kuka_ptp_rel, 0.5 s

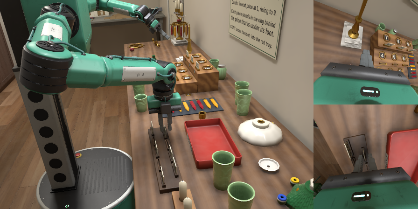R joints 66 84 -88 122 76 -72 -50, 412 -438 813, 1 0 -100, 100 -1 1, 18. L joints 84 83 -95 125 -122 41 -123, 562 355 945, 66 -26 -70, -8 -96 27, 0. Torso joints 601. Base. Camera 304 -1229 1313, 9 89 -46, 99 -14 -6

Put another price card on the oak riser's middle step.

R: PTP_REL {A1 -0.90, A2 -0.41, A3 -0.42, A4 -0.75, A5 -0.56, A6 1.38, A7 -0.12}
R: GRIP(0.0)
L: GRIP(0.4)
